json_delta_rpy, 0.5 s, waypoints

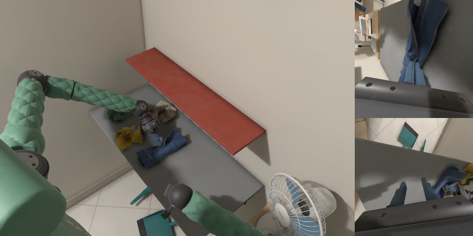R 527 123 116, 23 43 -87, -54 81 25, 40. L 639 453 41, 5 -76 -65, -5 64 -76, 2. Base. Camera 208 -330 1164, 39 57 -72, 82 -57 0

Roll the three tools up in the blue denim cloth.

{"right": {"position": {"x": -0.2, "y": 0.0, "z": -0.5}}, "left": {"position": {"x": -0.1, "y": 1.4, "z": -1.7}, "rotation": {"roll": -0.4, "pitch": -0.1, "yaw": -0.1}}, "base": {"forward": 0.0, "left": -0.2, "turn_left": 0.0}}
